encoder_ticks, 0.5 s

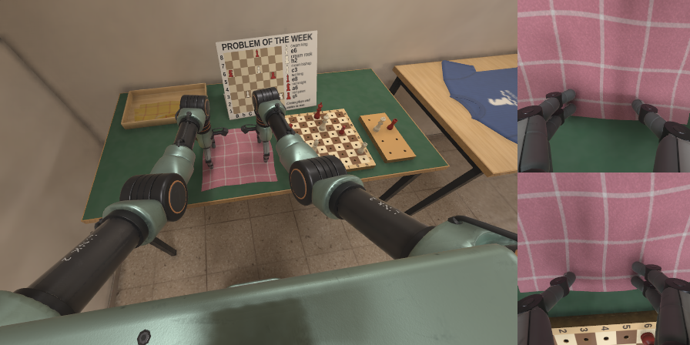R joints 49 -13 40 -8 -89 10, 641 -109 22, 1 0 -100, 100 -1 1, 80, tips 0 -49 145, 12 48 147, -12 47 147. L joints 50 -13 37 -9 -88 10, 642 102 21, 0 0 -100, -100 1 0, 80, tips 0 49 146, 12 -48 146, -12 -48 147. Torso joints 702. Base. Head -9 57. Camera 124 -10 670, 53 -8 -84, -15 -99 0
2605,1903,2505,1953,1033,2165,80,0,-49,145,12,48,147,-12,47,147,2620,1896,2474,1950,1045,2162,80,0,49,146,12,-48,146,-12,-48,147,702,0,0,2048,1951,2699

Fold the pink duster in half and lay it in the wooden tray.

2614,1904,2475,1956,1055,2168,80,0,-50,145,12,48,147,-12,48,147,2628,1899,2444,1953,1067,2164,80,0,49,146,12,-48,146,-12,-48,147,702,0,0,2048,1951,2699
